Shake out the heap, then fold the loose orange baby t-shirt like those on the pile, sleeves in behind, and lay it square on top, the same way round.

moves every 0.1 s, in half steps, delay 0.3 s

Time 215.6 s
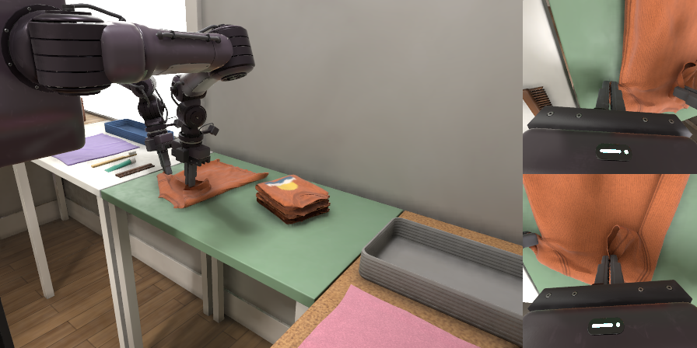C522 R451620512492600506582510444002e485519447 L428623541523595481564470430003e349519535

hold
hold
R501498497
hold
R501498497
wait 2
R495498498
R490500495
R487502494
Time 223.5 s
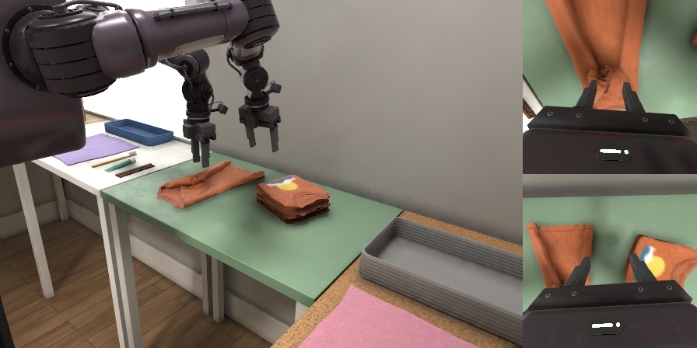C522 R506591518515597519583498444070e496502434 L459602516501600500558500419046e389506522

L482484490500536500500
L481486488500538500500
L478488486500538500500
L478488485500538500500e490480501
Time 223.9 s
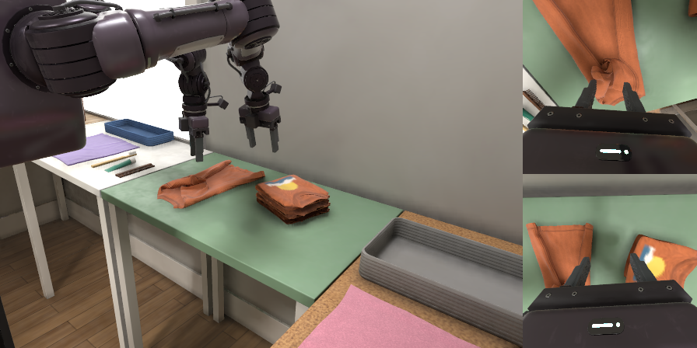C522 R506591518515597519583498444070e496502434 L456598515500600500536500407046e387502523

L477488483500538500500e492482501
L476490481500540500500e490484501
L476492479500538500500e490486501
L476494479500536500500e492488501
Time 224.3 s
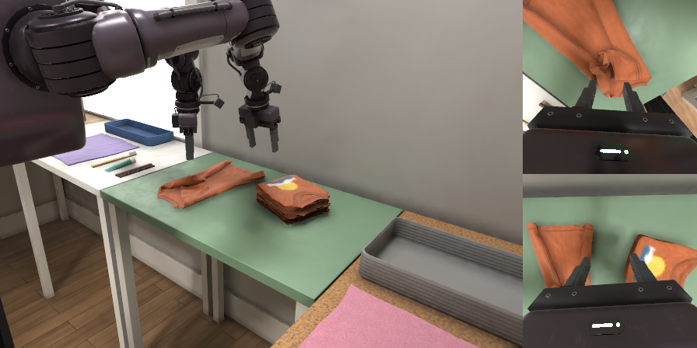C522 R506591518515597519583498444070e496501434 L452595511500600500507500400046e384498524

L476494479500534500500
L476496479500534500500
L476496479500532500500
L478498480498528501500
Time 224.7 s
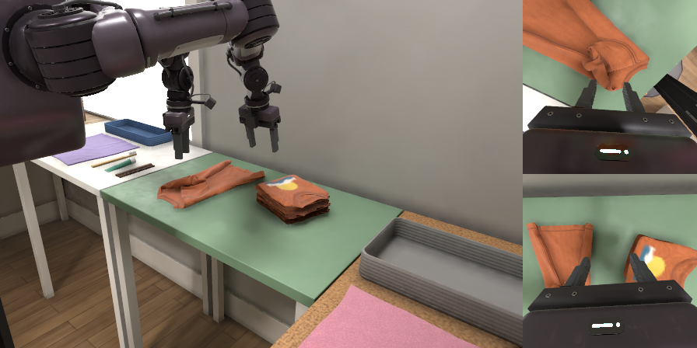C522 R506591518515597519583498444070e496502434 L447594507500600500479500402046e381495525

L481498481498524501500
L481498483500522500500
L487498486500516500500
L493498492
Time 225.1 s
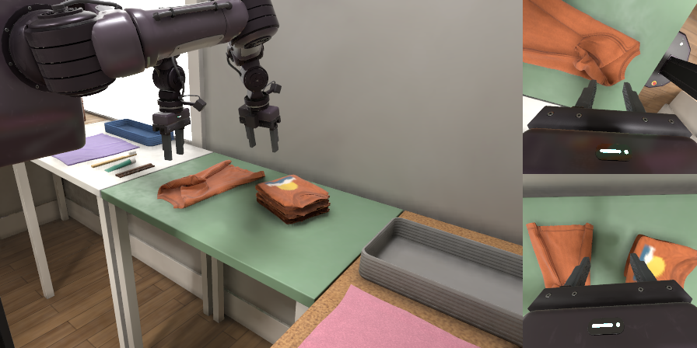C522 R506591518515597519583498444070e496502434 L442594503500600500458500409046e378493525

hold
hold
L502500506500492500489
L504500511500484500500
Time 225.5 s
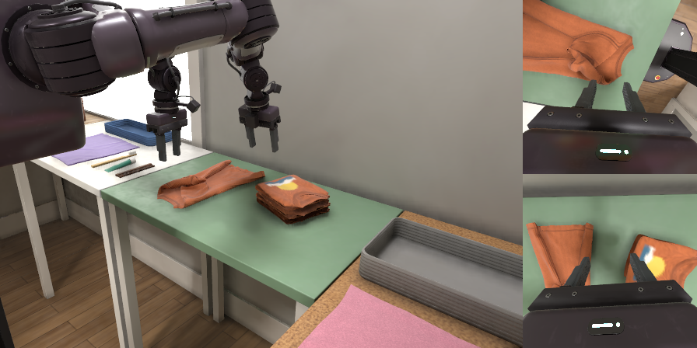C522 R506591518515597519583498444070e496502434 L441594501500600500452500412046e378493525

L505500515500480500500
L506500517502478499500e504502499
L507502519502474499500e506504498
L507502519500472500500e504508501
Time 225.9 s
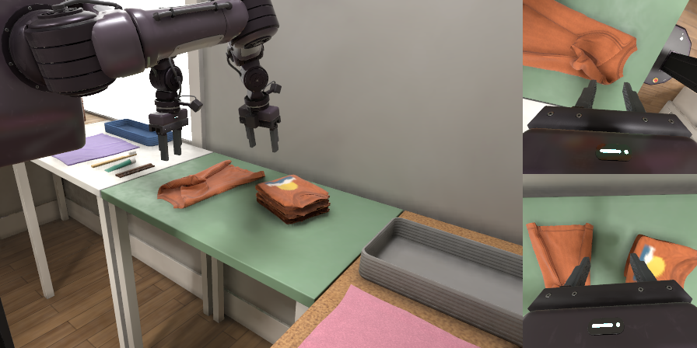C522 R506591518515597519583498444070e496502434 L442594504500600499460499408046e378494526

L507506521500470500500
L508508523500468500500
L507508521500468500500
L507508521502466499500
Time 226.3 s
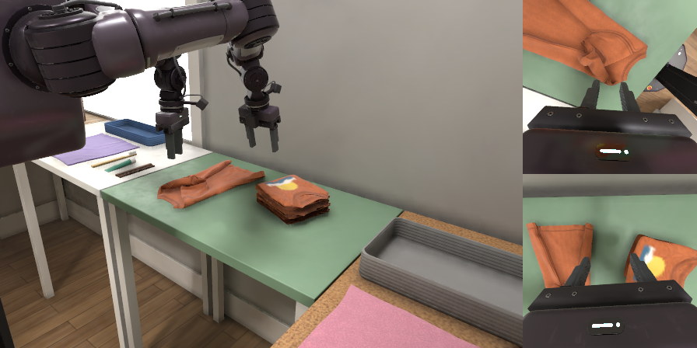C522 R506591518515597519583498444070e496502434 L443595508500600500481500402035e378495526

L509512520502466499500
L509512520500464500500
L508514518500464500500
L508516518500464500500
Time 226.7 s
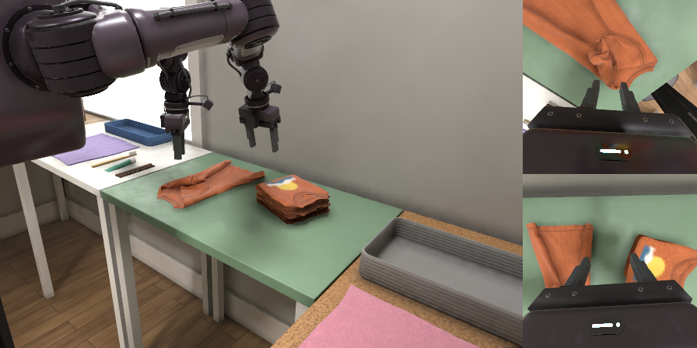C522 R506591518515597519583498444070e496502434 L446597513500600500506500400035e379499527

L510516516500464500500
L510516516502464499500e517514494
L509516514502464499500
L508518512500466500500
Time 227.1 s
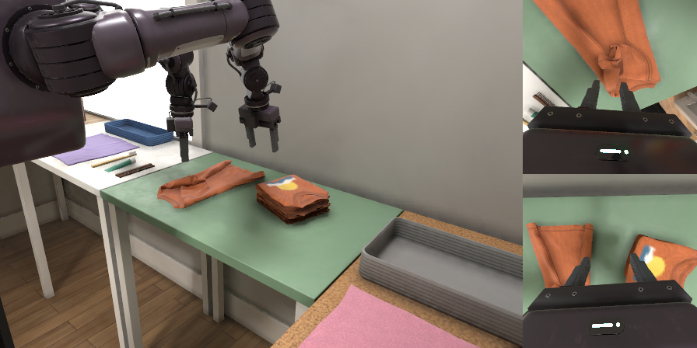C522 R506591518515597519583498444070e496502434 L448601518500600500534500406035e380503527

L508520512500468500500
L508522512500468500500
L508526510500470500500
L505528507502472499500
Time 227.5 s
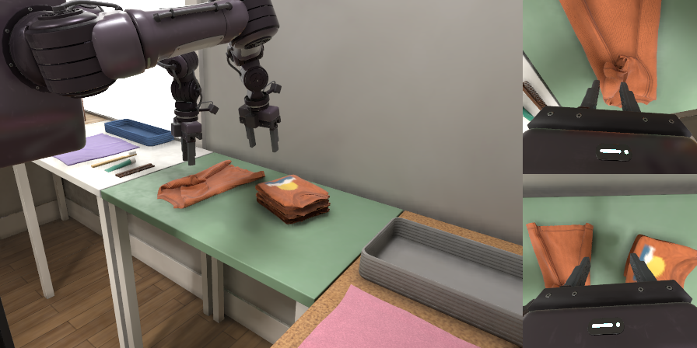C522 R506591518515597519583498444070e496502434 L450605521499600500557500418035e383507526

L503532503502478499500
L500536500500484500500
L498542501
L498542501
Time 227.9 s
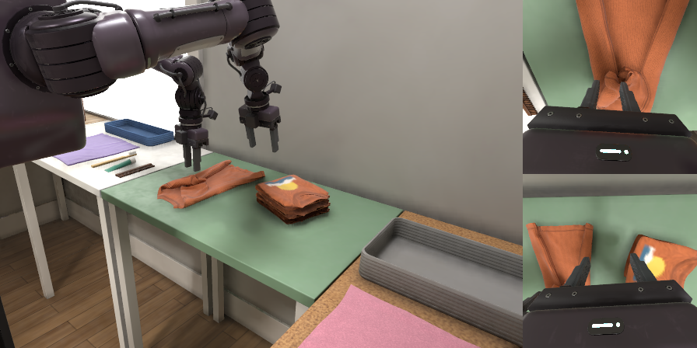C522 R506591518515597519583498444070e496502434 L452612523499600500573501432035e385512526

L497526497
hold
hold
hold
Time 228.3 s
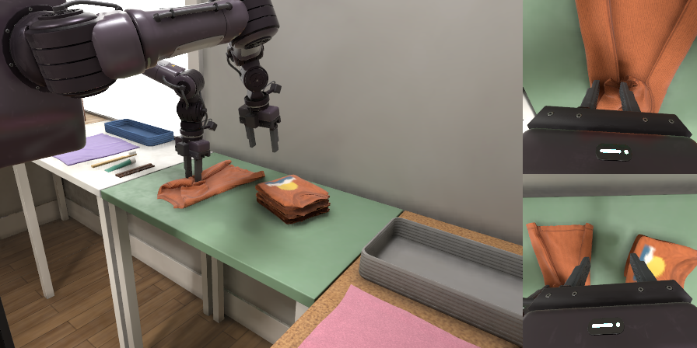C522 R506591518515597519583498444070e496502434 L452620523499600500575501434035e386518525

L499500498500500500490
hold
hold
hold
L497498497501500497497
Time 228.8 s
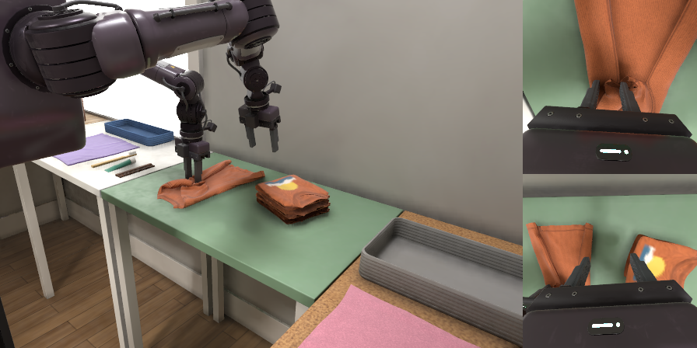C522 R506591518515597519583498444070e496502434 L452620523499600500575501434035e386518525

hold
L497498499500500500490
L496498499
L495498498
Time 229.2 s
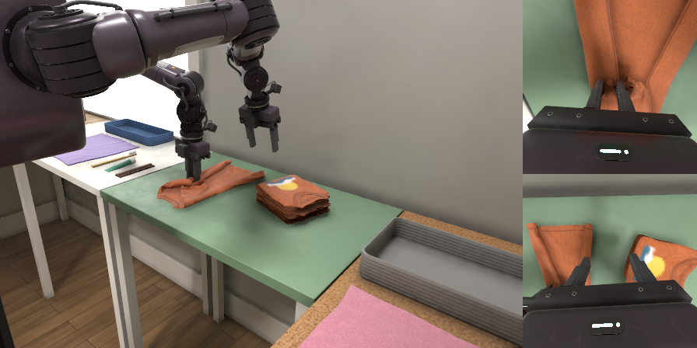C522 R506591518515597519583498444070e496502434 L452620523500600500575500434024e385518525

Le508496497
hold
hold
L497500497500500500493
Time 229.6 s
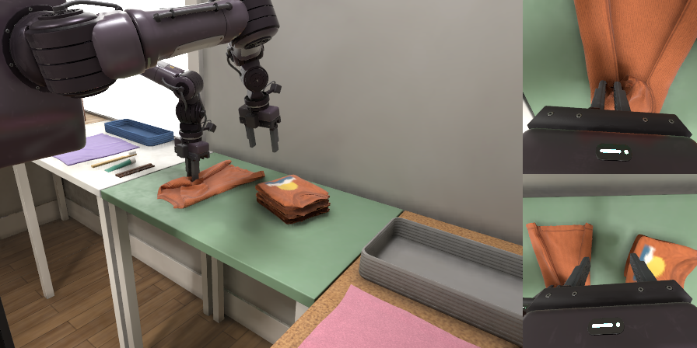C522 R506591518515597519583498444070e496502434 L452620523500600500575500434014e385517525

L497500497500500500493
L497500499500500500493
hold
hold
hold
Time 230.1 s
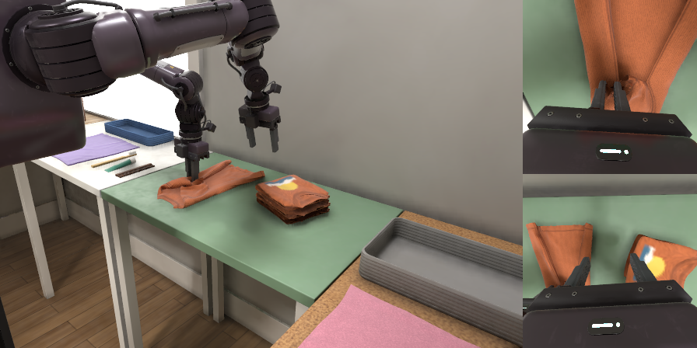C522 R506591518515597519583498444070e496502434 L452620522500600500575500434011e386517525

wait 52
L501480491500504500500
L503462484500510500500
L503460480500516500500
L503470478499518498500
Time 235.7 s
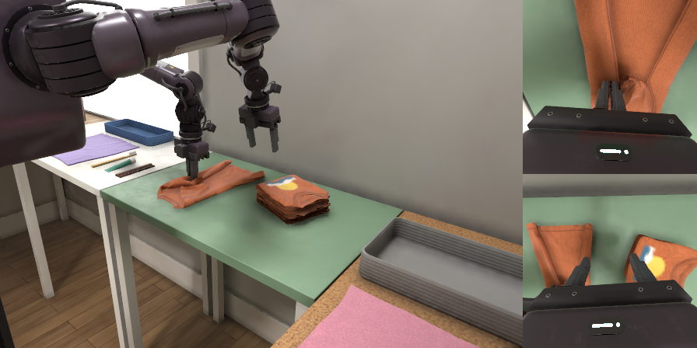C522 R506591518515597519583498444070e496502434 L452619522499600500574500433004e386516525

L507480476499522498500
L508490476500524500500
L508496476501526502500
L510496475500526500500
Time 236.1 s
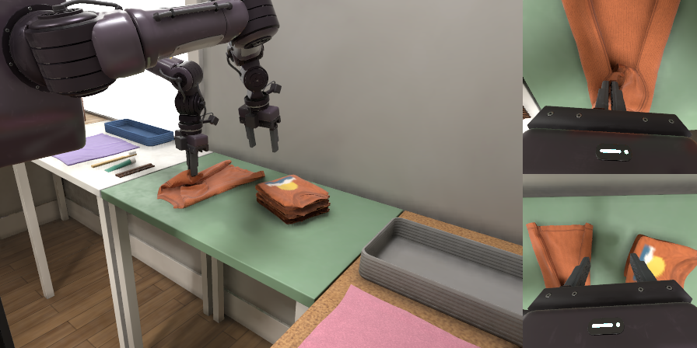C522 R506591518515597519583498444070e496502434 L453612518501600500564500424004e386512525

L510496475500526500500e521488486
L508498474500528500495e521494486
L506504475500528500500e516500490
L507514476500526500500e518506490
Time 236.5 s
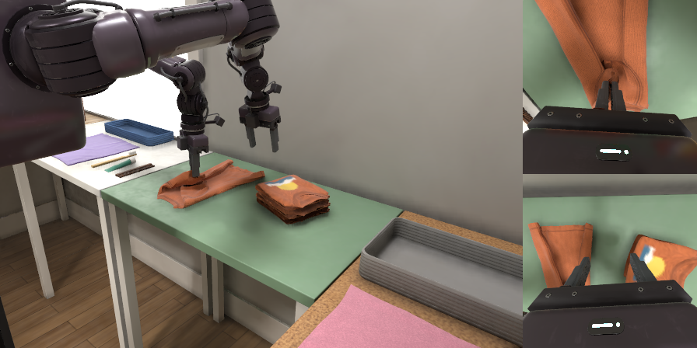C522 R506591518515597519583498444070e496502434 L456612512500600500548500412004e390510523

L505518479500522500500e519508487
L503520480500520500500
L503520484499518498500
L502516487499516498500
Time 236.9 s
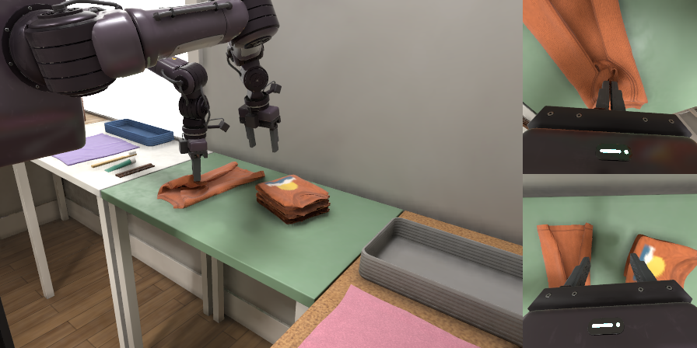C522 R506591518515597519583498444070e496502434 L458614508500600500530500405003e393511520

L501510491500510500500
hold
hold
hold
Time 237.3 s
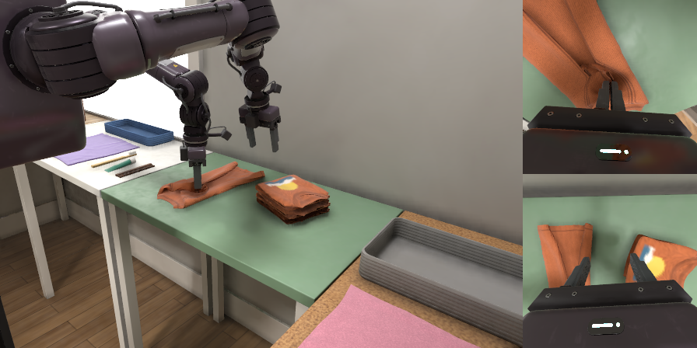C522 R506591518515597519583498444070e496502434 L459618505500600500519500402003e395512519

hold
R497498499500500500472 L492500503
L489502506500500500521
L491502505
hold
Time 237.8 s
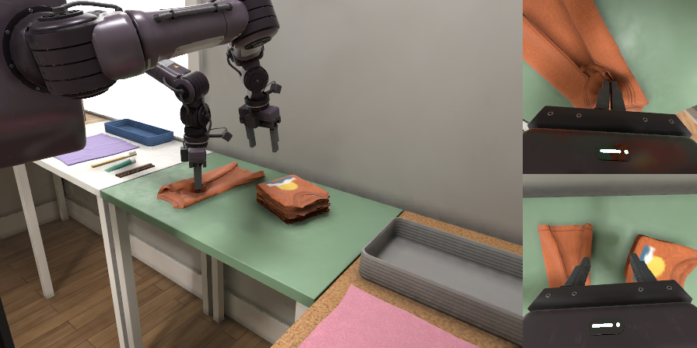C522 R506591518515597519583498444070e496502434 L458618505500600500519500402003e395512519

hold
hold
hold
L497498499
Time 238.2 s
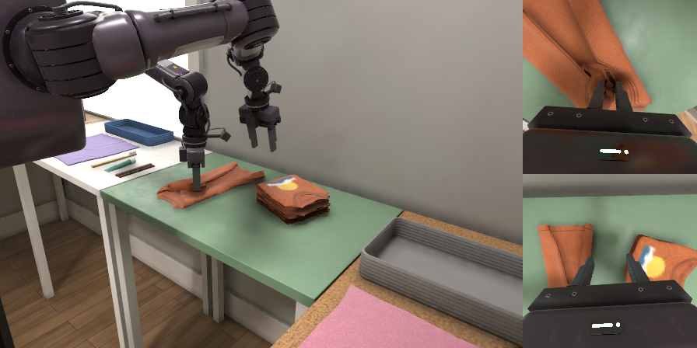C522 R506591518515597519583498444042e496502434 L458619506500600500519500402024e394513520

L497496499
hold
L497494499
L497492499
L497482499
R496500499 L497472499500502500506
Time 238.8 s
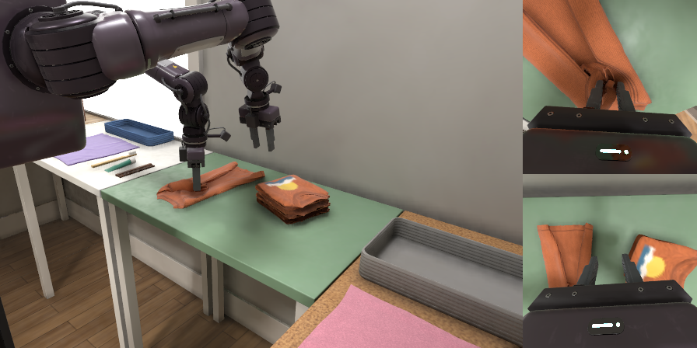C522 R506591518515597519583498444042e496502434 L458618506500600500519500402024e394512520

R495506510504502499500e490500514 L495462498500508500500
R493512524507504495500e486510522 L492454494500516500522
R492516532507506495500e482520527 L489458493501522497500
R489522536508508497500 L486470490500526500500
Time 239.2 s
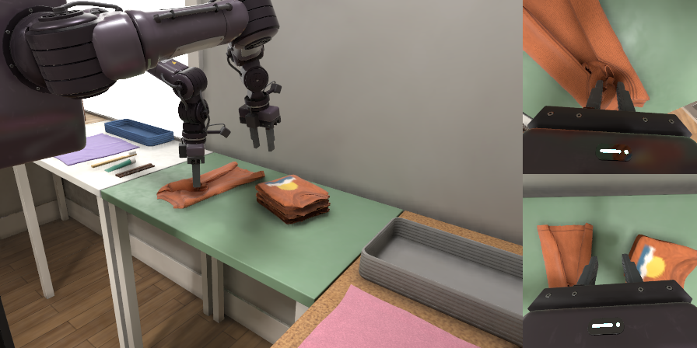C522 R506592519515597519582498443042e495502434 L457614506500600500518500402024e393509520

R492524537511510496500 L483484487500530500500
R492528537513510493500 L480494486500532500500
R494532536513510493500 L478500485500532500500
R494536532511510494500 L476500481500534500500e497486499
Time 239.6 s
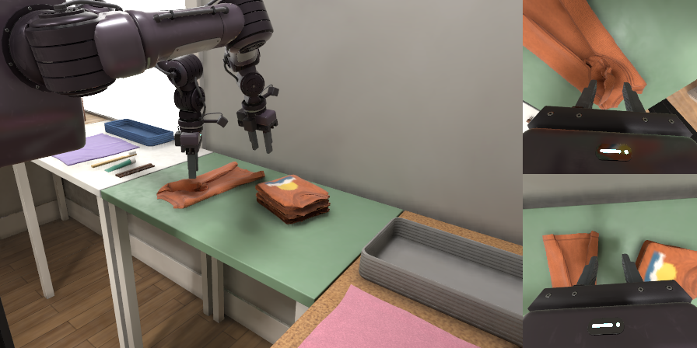C522 R504596526519595524579500439042e492506439 L455606504500600500500500400046e390503521

R494538525511508496500 L476498479500536500500
R495538521511508496500e488548513 L473498478500536500500e499496498
R499540515 L473500478500534500500e492492503
R498542511 L473498478500532500500e496488499
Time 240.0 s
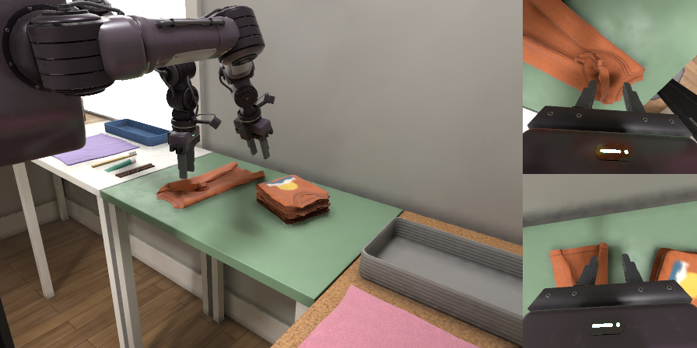C522 R503604534524592530575502433042e489513444 L451606500501600500475500403046e389500522

R497542510 L473498478500530500500
R498540505 L473500478500526500500
R496534501 L476500481500522500500
R498528501 L480500484500520500500
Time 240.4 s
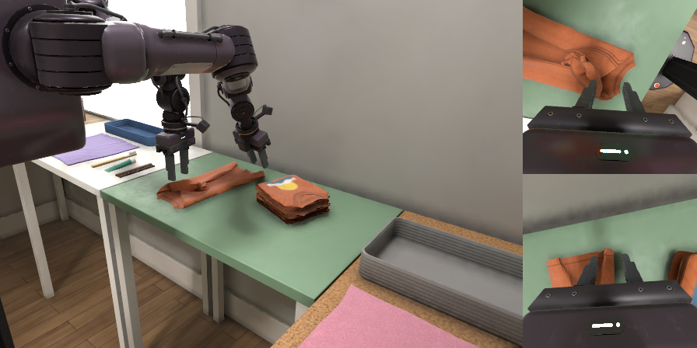C522 R503613538527591533573504431042e485521447 L445606496500600500451500413046e387498522

R499514498 L488500489
R499502496
L499498496
hold
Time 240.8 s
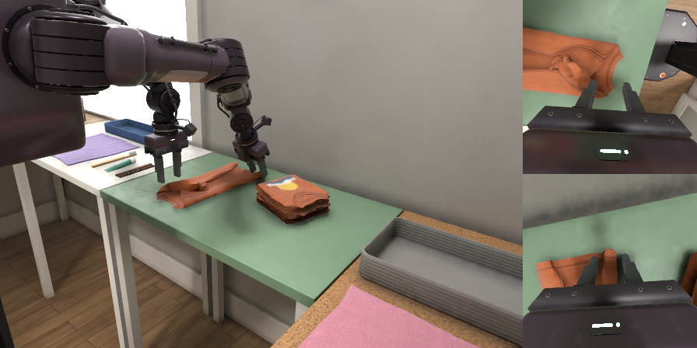C522 R503621539526591533573504431042e482526448 L441606492501600500437500422046e386497522

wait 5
R499498496500500500478
hold
hold
L499500498500502500500
hold
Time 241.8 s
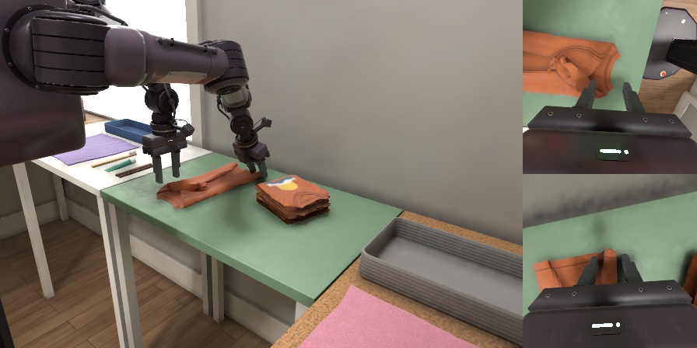C522 R503621539526591533573504431042e483526448 L440606492500600500437500422046e386497522

L497498499500500500500
hold
hold
R499498496500500500490
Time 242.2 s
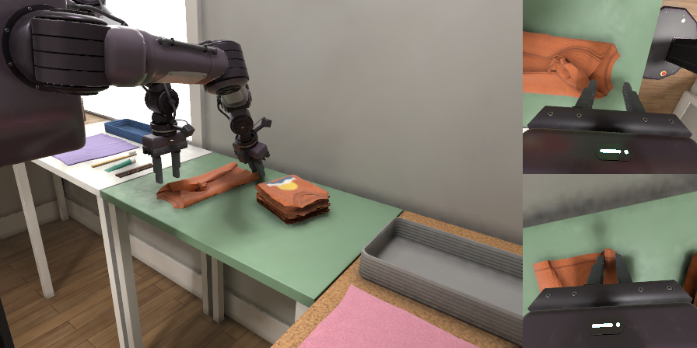C522 R503621539526591533573504431020e483526448 L440606492500600500437500423046e386497522

R499500496500500500490
R499500496500500500490
R499498498502500499491
R499498498502500499495
R499498496500500500495
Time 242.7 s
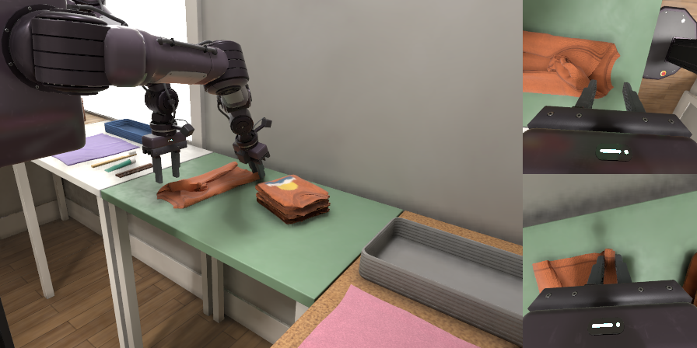C522 R503621539526591533573504431009e483526448 L440606492500600500437500422046e386497522

hold
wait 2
R497496499500500500490
hold
R499498496
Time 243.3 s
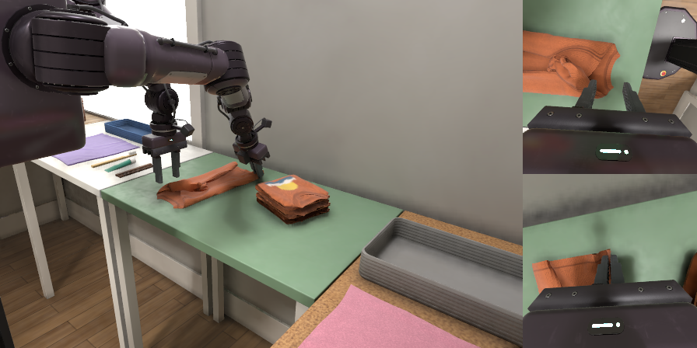C522 R503621539526591533573504432003e483526448 L440606492500600500437500422046e386497522

hold
hold
hold
hold
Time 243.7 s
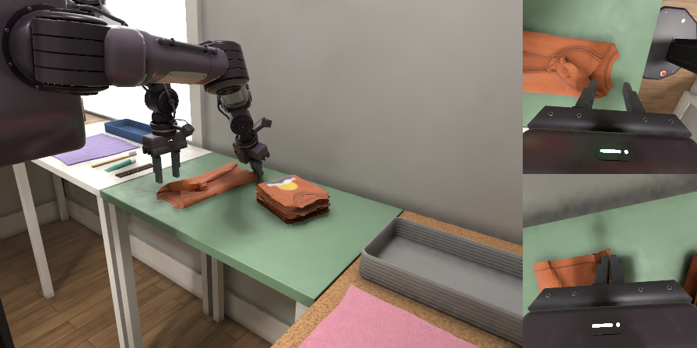C522 R503621539526591533573504432003e483526448 L440606492500600500437500422046e386497522

R494494502
R491492505
R486490507499500498500
R484492508
R482494510
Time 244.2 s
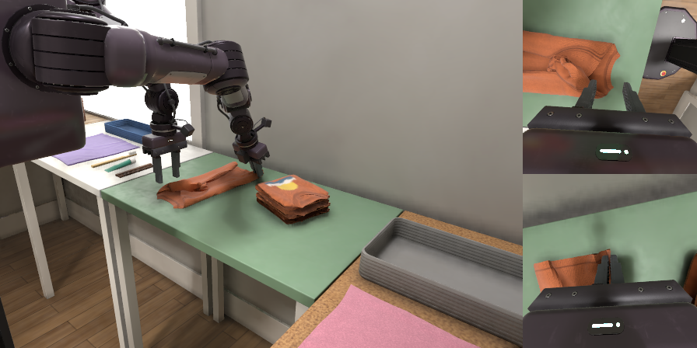C522 R502620540526591533573504432003e482526448 L440606492500600500437500422046e386497522

R482498510
R482502508
R486504503
R492502501
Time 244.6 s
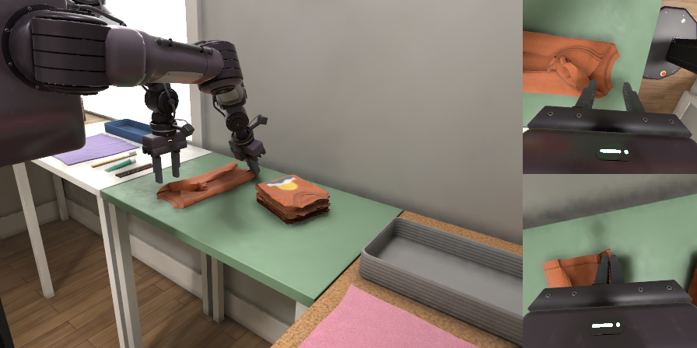C522 R499620543527591533573503432003e478526451 L440606492500600500437500422046e386497522

R497500497
hold
R499498496
hold
